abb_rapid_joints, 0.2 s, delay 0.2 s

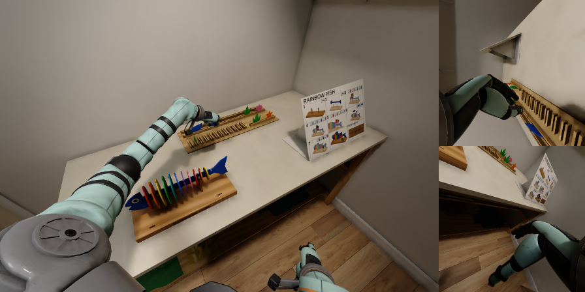R joints 17 21 -54 130 32 -125 103, 320 -58 824, 0 0 -100, 100 0 0, 81, tips 13 -11 103, 18 88 105, 3 89 106. L joints 42 49 -11 69 80 -62 -46, 653 419 939, 48 31 -82, -61 79 -5, 11, tips 13 -27 105, 18 -51 106, 3 -51 105. Torso joints 260. Base. Head 30 37. Camera 118 49 1393, 62 40 -67, 50 -87 -5
T_ROB_R: MoveAbsJ [17.3,21.3,-54.1,130.4,32.1,-125.1,103.0], vmax, fine, tool0;
T_ROB_R: g_MoveTo 80.6;
T_ROB_R: Set_thumb [12.7,-10.7,103.2];
T_ROB_R: Set_index [17.9,88.1,104.6];
T_ROB_R: Set_middle [3.0,89.2,105.7];
T_ROB_L: MoveAbsJ [42.3,49.4,-10.8,69.5,80.4,-62.2,-46.2], vmax, fine, tool0;
T_ROB_L: g_MoveTo 11.3;
T_ROB_L: Set_thumb [13.1,-27.3,104.9];
T_ROB_L: Set_index [18.0,-51.0,105.7];
T_ROB_L: Set_middle [3.1,-51.4,105.4];
Set_torso [259.7];
Set_base [0.0,0.0,0.0];
Set_head [30.0,37.1];

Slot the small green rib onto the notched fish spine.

T_ROB_R: MoveAbsJ [17.4,21.0,-54.1,130.2,32.2,-125.3,103.0], vmax, fine, tool0;
T_ROB_R: Set_thumb [12.6,-10.6,102.7];
T_ROB_R: Set_index [17.9,89.1,104.5];
T_ROB_R: Set_middle [3.1,88.5,105.6];
T_ROB_L: MoveAbsJ [42.4,49.3,-10.8,69.1,80.6,-62.2,-46.6], vmax, fine, tool0;
T_ROB_L: Set_index [18.0,-51.9,105.7];
T_ROB_L: Set_middle [3.1,-50.6,105.4];
Set_base [75.6,-61.7,9.0];
